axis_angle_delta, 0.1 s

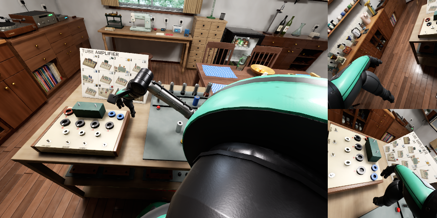R 458 -283 150, 1 -2 -100, 100 -1 1, 69, tips 15 5 125, 23 88 126, 7 88 126, -10 40 66, -21 39 59. L 310 414 395, 0 0 -100, -100 0 0, 96, tips 15 12 123, 21 -106 124, 4 -106 125, -13 -107 122, -28 -104 102. Base. Head -50 40. Camera 94 -65 553, 42 -58 -69, -76 -64 7

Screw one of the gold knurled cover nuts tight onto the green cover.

right position: -3.5 -1.7 -0.5; rotation: 0.00 0.01 1.00 9.0; gripper: 6.8; thumb: 0.0 0.0 0.0; index: 0.0 0.0 0.0; middle: 0.0 0.1 0.0; ring: 0.0 0.0 -0.1; little: 0.0 0.0 0.0
left position: 0.0 0.0 0.0
base: 0.0 0.0 0.0
